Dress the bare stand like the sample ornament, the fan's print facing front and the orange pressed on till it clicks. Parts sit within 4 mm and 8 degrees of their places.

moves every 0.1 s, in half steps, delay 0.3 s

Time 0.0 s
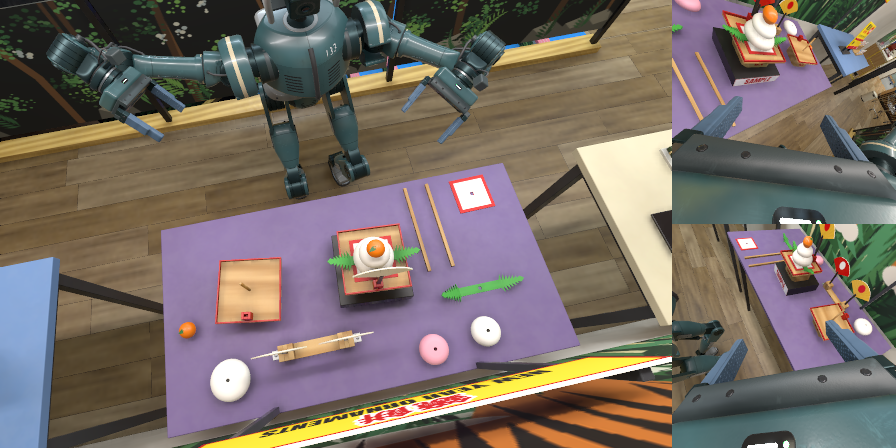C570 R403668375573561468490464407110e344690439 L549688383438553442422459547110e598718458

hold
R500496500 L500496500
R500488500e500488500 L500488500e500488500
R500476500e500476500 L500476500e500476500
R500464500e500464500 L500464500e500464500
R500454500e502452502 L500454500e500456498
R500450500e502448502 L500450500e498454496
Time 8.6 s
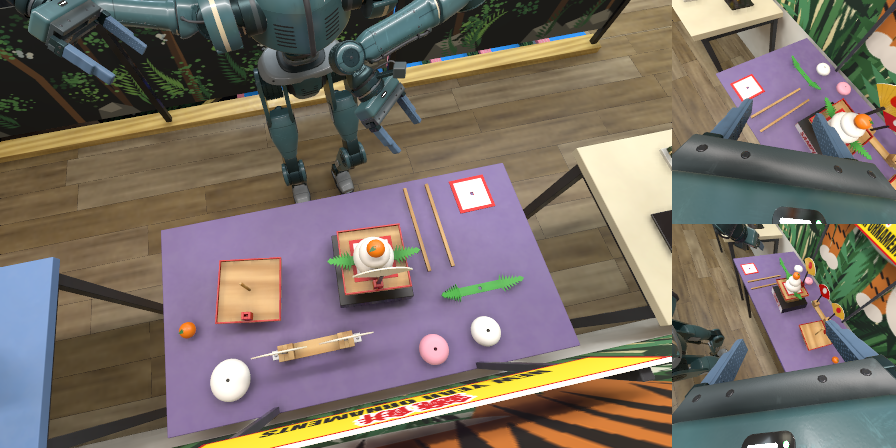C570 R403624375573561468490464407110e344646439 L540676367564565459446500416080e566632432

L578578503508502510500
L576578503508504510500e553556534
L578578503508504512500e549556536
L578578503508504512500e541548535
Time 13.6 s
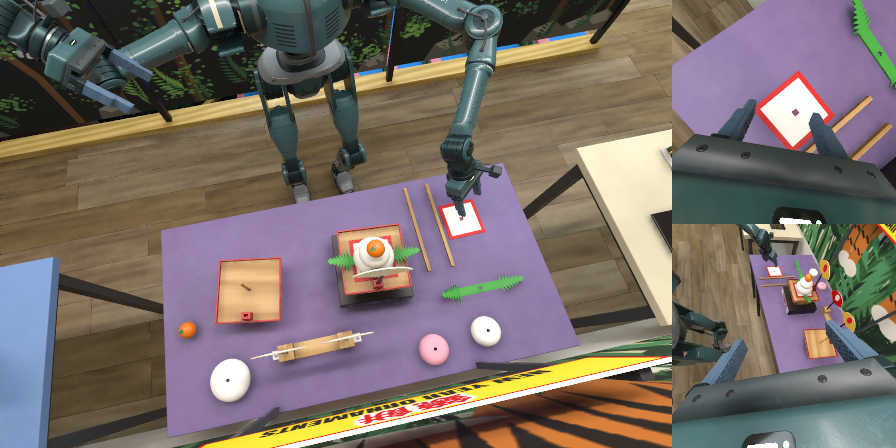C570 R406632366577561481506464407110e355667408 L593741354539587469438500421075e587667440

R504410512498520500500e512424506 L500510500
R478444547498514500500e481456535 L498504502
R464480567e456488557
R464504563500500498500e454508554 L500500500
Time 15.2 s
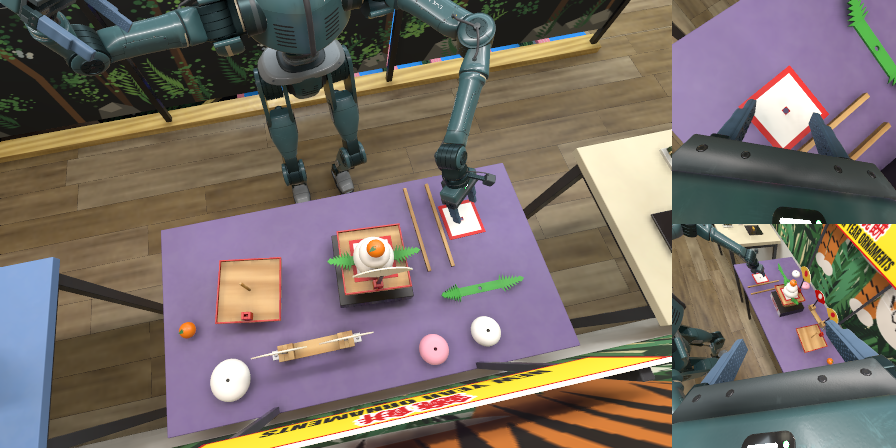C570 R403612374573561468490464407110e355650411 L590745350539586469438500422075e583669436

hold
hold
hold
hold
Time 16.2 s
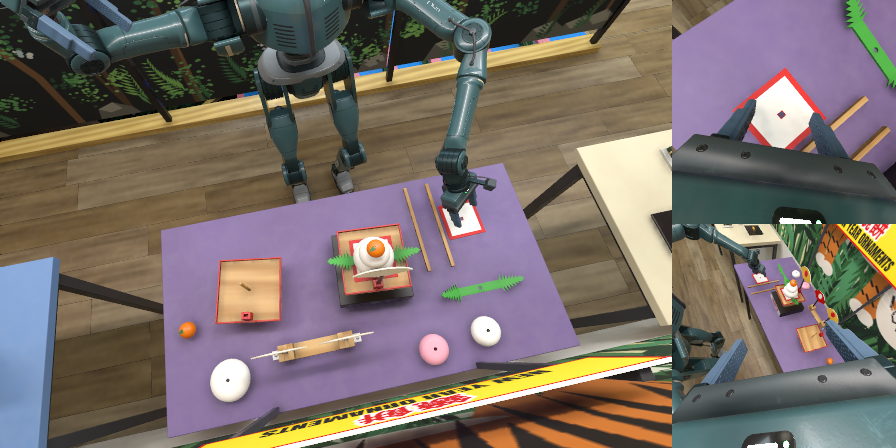C570 R403611375573561468490464407110e355650411 L591746348540586469438500421075e581671433

L500520498
L500520500
L500512500
hold
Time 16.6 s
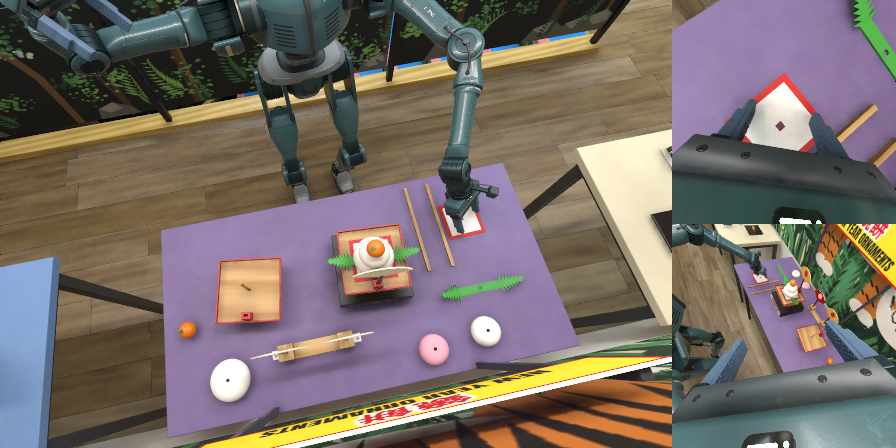C570 R403611375573561468490464407110e355650411 L595752345539586469438500421075e578676431

hold
L506512514
L511512532502498502500
L518512553504498504500
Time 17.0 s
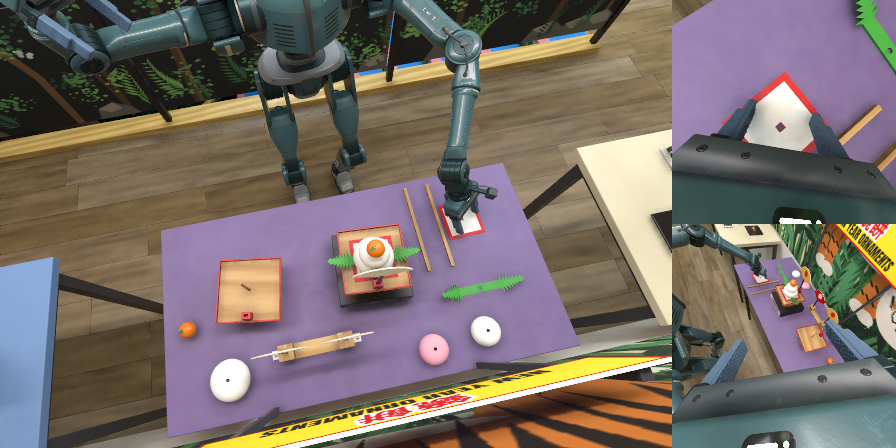C570 R403611375573561468490464407110e355650411 L595753345540586469438500421075e577676431

L524512563
L526512569504500504500
L524512569504500506500
L524512569
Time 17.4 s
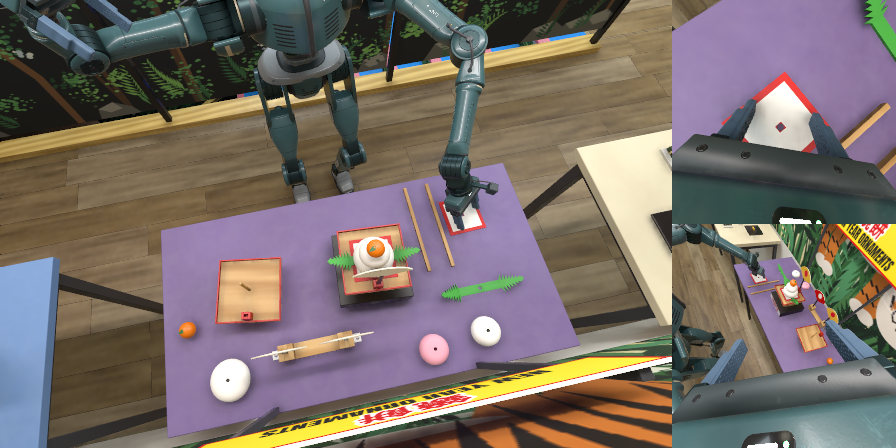C570 R403612375573561468490464407110e355650411 L596753350540587469438500421075e582675435

L524512569504498504500
L526512569506498506500e532488553
L524510567e528486549
L520510557504500504500e523492543
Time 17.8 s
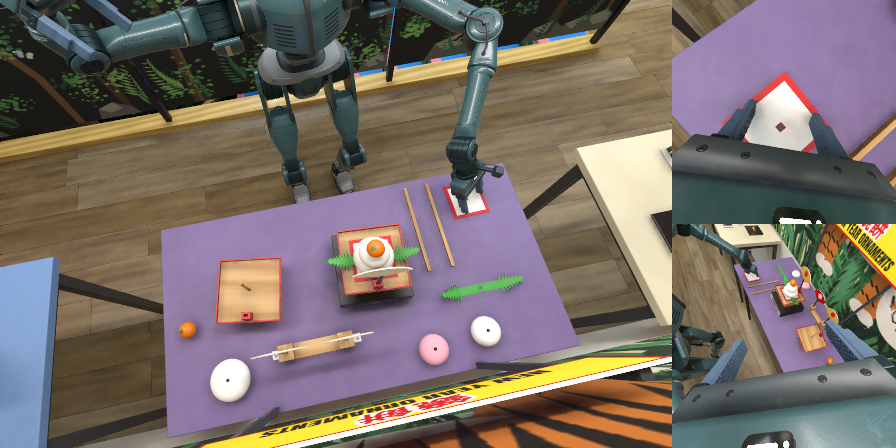C570 R403612375573561468490464407110e355650411 L601753363538588470438500422075e591672446

L514510545
L509510526
L504510512502498502500
hold
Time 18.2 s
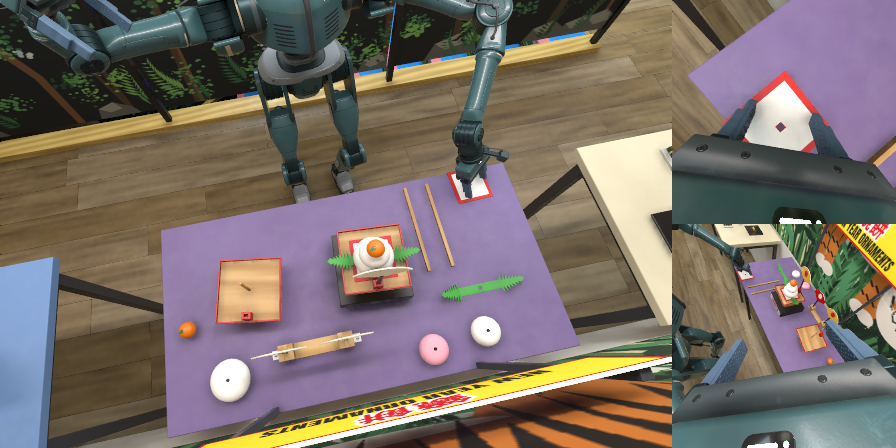C570 R403611375573561468490464407110e355650411 L605753376536589472438500421075e597669456

hold
L499510516
L497510526
L495512532
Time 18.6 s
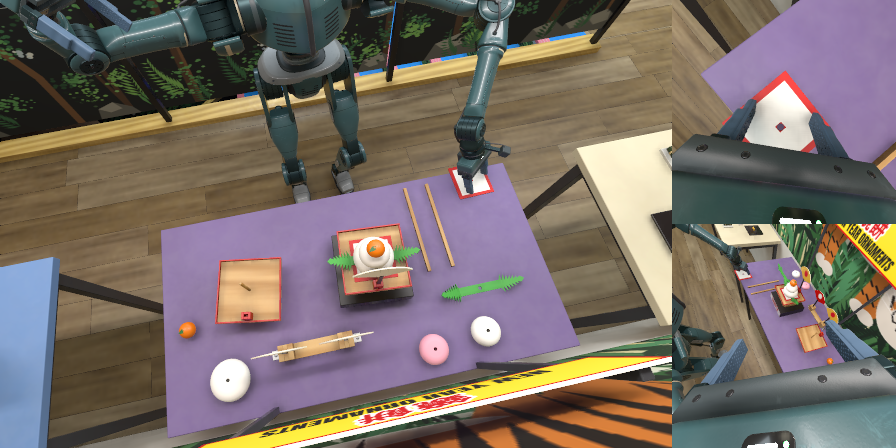C570 R403612375573561468490464407110e355650411 L606753378535589472438500421075e598669459

L495512528
L497512520
hold
hold
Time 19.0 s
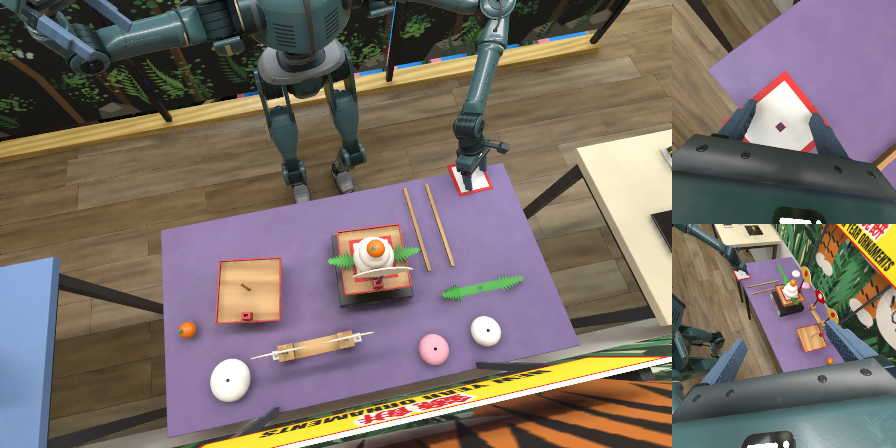C570 R403611375573561468490464407110e355650411 L605753382536589472438500421075e599669461

R518508501506502498460 L500494508
R538516501512506498460 L500474508502500502500
R562528504520510497460 L492450498500506502500
R578538507524512493460 L482436493498514500469
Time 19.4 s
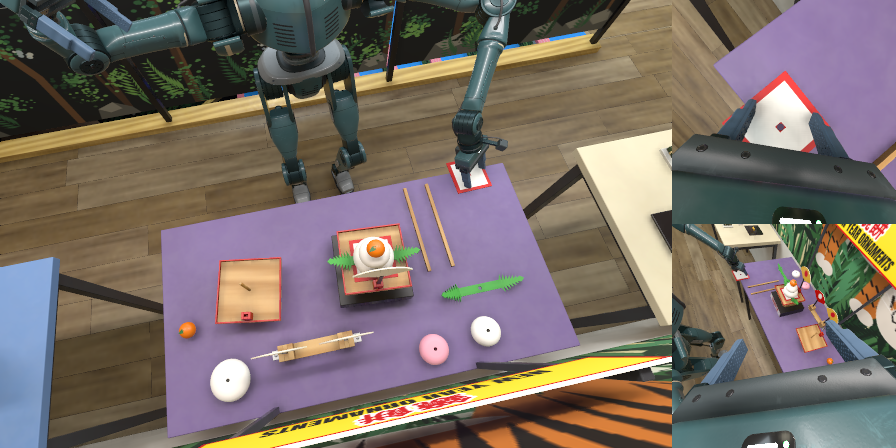C570 R403612375573561468490464407110e355650411 L605753383536589472438500421075e600669463

R590546507528514491460 L468436491496522498500
R594550507530516491460 L458438489494530498500
R596554507530516493460 L454440486494534498500e503474518
R594556509530514493464 L452440486494534498500
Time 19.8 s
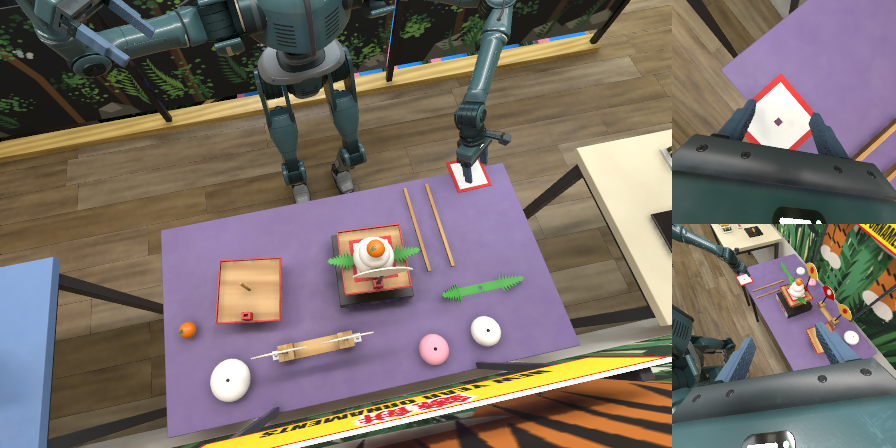C570 R413616375572563471485474405084e355652410 L604747384534590472436500423075e601666466

R592556509530512491500 L452440486494534496500
R590558509530512491500 L452442488494534496500
R590562509528512493500 L452442488494534498500
R588564509528512493500e515506480 L452442488496534498500
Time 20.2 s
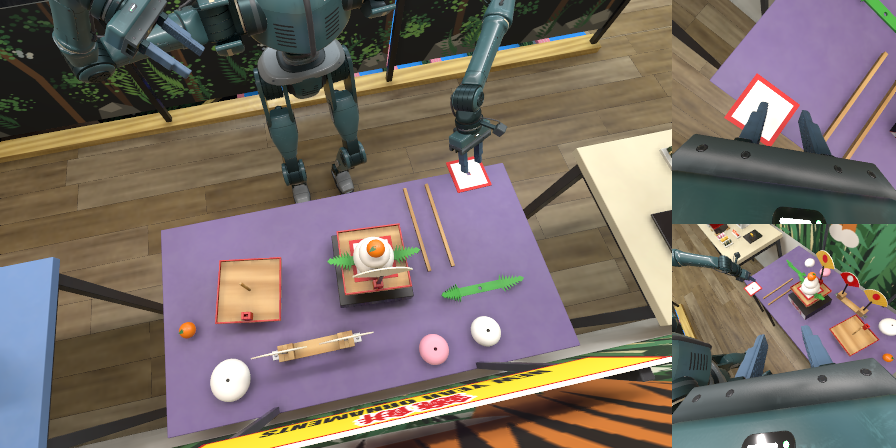C570 R433627377573564477473496404048e356654408 L595733381528588461421499439044e602661470

R586566511528512493500e517502481 L452440486494534498500
R582566511526512493500 L452440486494534498500
R580566511524510493500 L452442488494534498500
R572560508522510493500 L454446490494530498500
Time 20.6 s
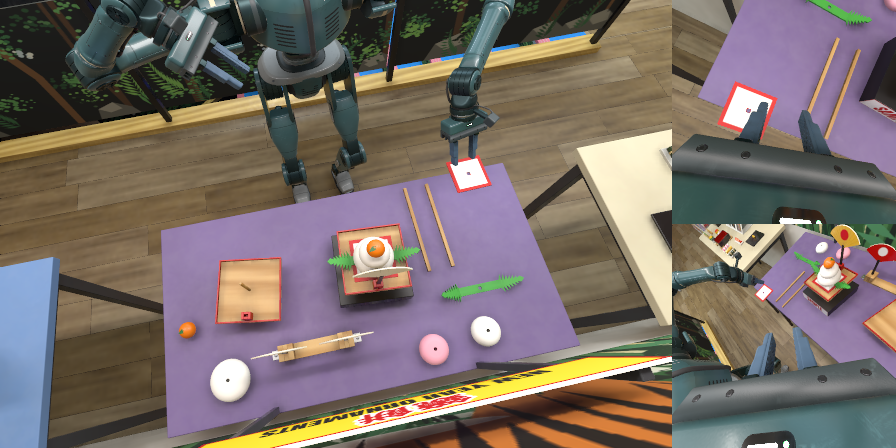C570 R454641379575565485464521409026e360656403 L584719378518585451407499463044e602658473

R554546508518508495500 L462456491496524498500
R534530505512504496500 L474470495498516498500
R518516503 L488486498498508500500
hold
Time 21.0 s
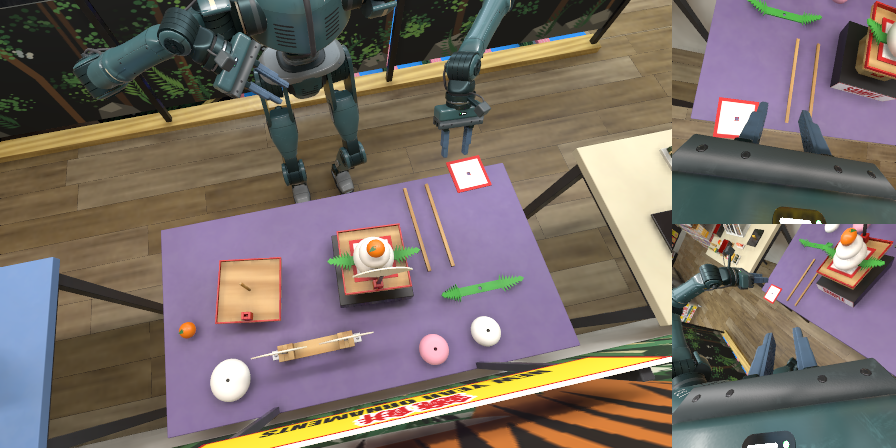C570 R471655381577563491458539418026e364657398 L574707376507583444401500487044e602655474

hold
L500500500
hold
hold
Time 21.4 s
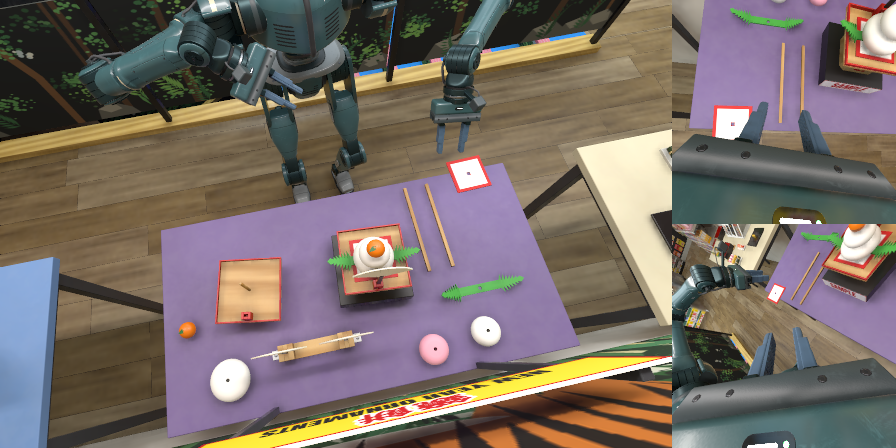C570 R476659382578563493457544421026e367658396 L570703375503582443400500494044e602654474

hold
B500502498
B500504497
B499507495
B499509493
B499511491
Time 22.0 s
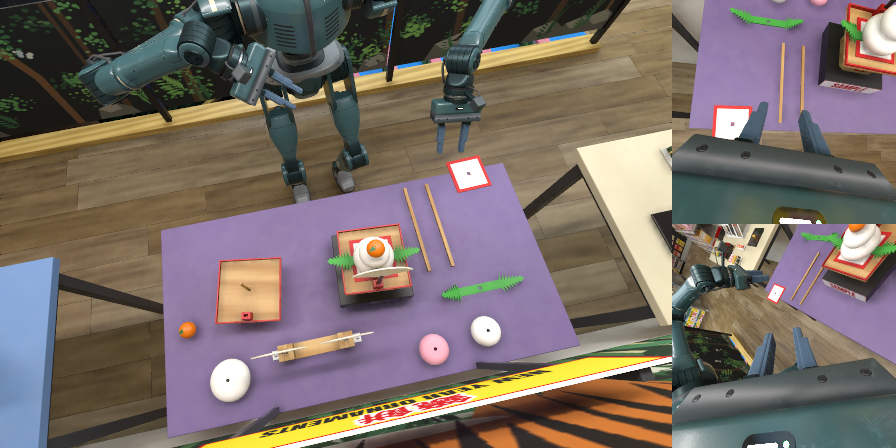C570 R476659382578563493457544421026e367658396 L570703375503582443400500494044e602654473

B499513490
B499515488
B499517486
B499519485
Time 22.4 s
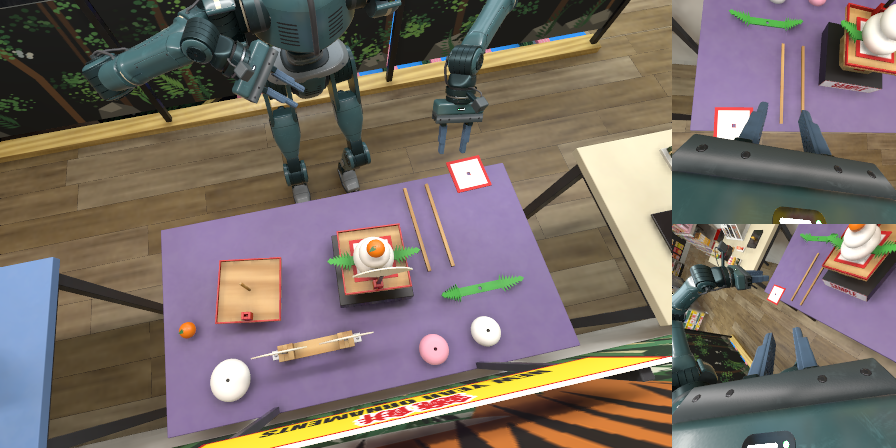C570 R477659383578562491456544422026e368658399 L572703374502582442400500496044e605654472

B499521483
B499523482
B499525480
B498527479
